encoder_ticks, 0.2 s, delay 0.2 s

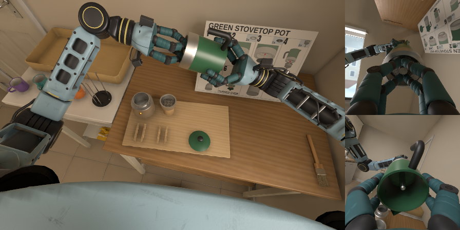R joints 47 47 -68 87 1 59 130, 484 -49 334, 2 96 29, 92 -13 38, 73, tips 20 -44 131, 19 45 131, -19 46 131, -19 -44 131. L joints 33 30 -22 102 102 -73 -129, 481 31 358, 2 -96 -29, 98 8 -20, 0, tips 19 3 129, 19 -7 130, -19 -4 130, -19 6 130. Torso joints 843. Base. Head 8 62. Camera 118 9 674, 46 7 -88, 14 -99 0
2587,2584,1269,3038,2065,2718,3527,73,20,-44,131,19,45,131,-19,46,131,-19,-44,131,2422,2384,1793,3214,3205,1216,577,0,19,3,129,19,-7,130,-19,-4,130,-19,6,130,843,0,0,2048,2139,2753

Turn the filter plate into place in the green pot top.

2589,2579,1268,3047,2065,2705,3530,58,19,-12,125,19,-4,117,-19,-4,117,-19,5,116,2422,2384,1791,3215,3205,1213,575,0,19,-9,121,19,14,116,-19,16,115,-19,-16,115,843,0,0,2048,2139,2753
